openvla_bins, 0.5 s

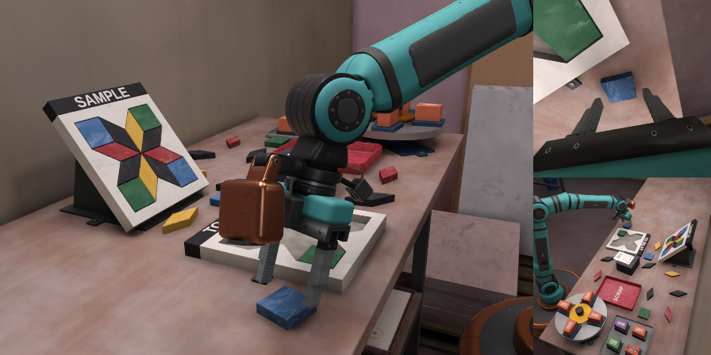R 27 134 591, -21 97 9, 70 22 -68, 70. Camera 367, -3 -94 -34

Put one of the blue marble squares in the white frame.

127 136 130 128 128 128 148
